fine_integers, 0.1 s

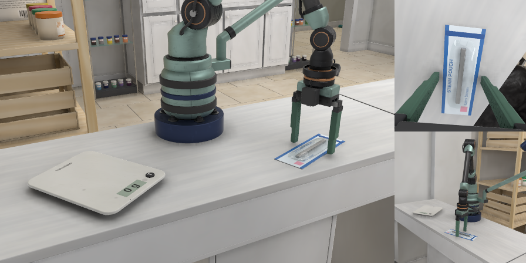R 241 195 19, 0 0 -100, 94 35 0, 80. Camera 897 -397 402, -84 39 -38, 43 90 -2
24090,19527,1907,-17919,-25793,51,8000

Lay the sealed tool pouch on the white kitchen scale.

24227,19351,1408,-18031,-25714,51,8000
